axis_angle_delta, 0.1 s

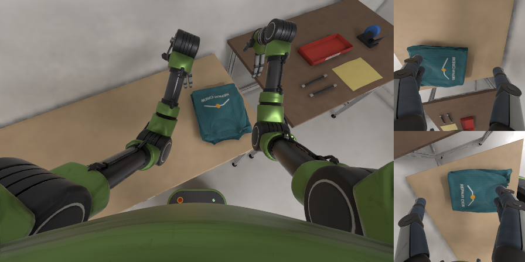R 714 -248 352, 11 3 -99, -96 -26 -12, 126, tips 0 -75 146, 12 73 146, -12 74 146. L 659 54 352, 11 2 -99, 97 20 12, 126, tips 0 75 145, 12 -74 146, -12 -74 146. Base. Head 0 66. Camera 95 -1 960, 40 0 -92, 0 -100 0

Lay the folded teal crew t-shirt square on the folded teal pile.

right position: -3.6 -2.6 -0.2; rotation: 0.26 -0.94 -0.24 2.1; gripper: 12.6; thumb: 0.0 0.0 0.0; index: 0.0 0.1 0.0; middle: 0.0 -0.1 0.0
left position: -4.3 2.8 -0.3; rotation: 0.21 -0.96 0.19 2.6; thumb: 0.0 0.0 0.0; index: 0.0 0.1 0.0; middle: 0.0 0.1 0.0
base: 0.0 0.0 0.0
